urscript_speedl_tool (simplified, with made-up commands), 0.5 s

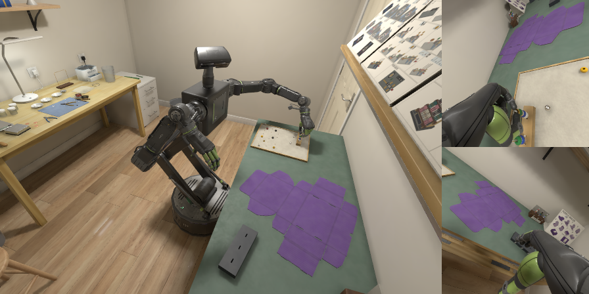R -31 585 681, 0 100 0, 89 0 -45, 96, tips 15 -12 123, 21 106 124, 4 106 125, -13 107 122, -28 104 102. L 581 760 1177, 0 100 0, -22 0 98, 1, tips 18 -34 107, 19 -56 108, 6 -45 64, -10 -41 58, -22 -41 52. Base. Camera 835, 4 60 80, 100 -6 0

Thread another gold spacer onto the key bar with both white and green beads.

right: speedl(in_tool([0.000, 0.000, 0.000, 0.00, 0.00, 0.00]), a=5)
right: rq_move(0)
right: set_thumb([0.000, 0.000, 0.000])
right: set_index([0.000, 0.000, 0.000])
right: set_middle([0.000, 0.000, 0.000])
right: set_ring([0.000, 0.000, 0.000])
right: set_little([0.000, 0.000, 0.000])
left: speedl(in_tool([0.000, -0.001, 0.001, 0.00, 0.00, 0.00]), a=5)
left: rq_move(253)
left: set_thumb([-0.001, 0.009, 0.003])
left: set_index([-0.001, -0.008, 0.002])
left: set_middle([0.000, 0.000, 0.000])
left: set_ring([0.000, 0.000, 0.000])
left: set_little([0.000, 0.000, 0.000])
set_base([0.000, 0.000, 0.000])
